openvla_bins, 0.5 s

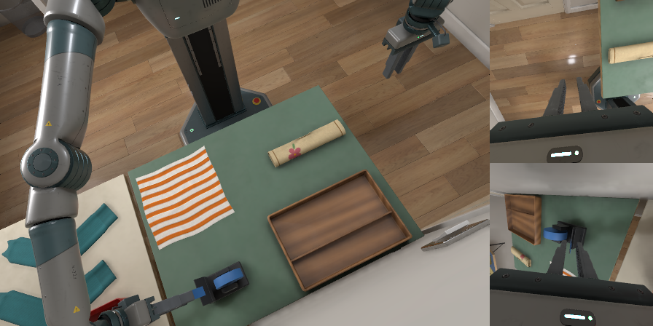R -151 343 751, 64 4 77, -65 56 51, 22. L 430 -269 867, 11 38 92, -90 42 -7, 26. Base. Camera 1702, -11 -38 -92

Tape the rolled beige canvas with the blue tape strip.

132 128 133 128 128 128 44 128 128 128 128 128 128 52 128 128 128
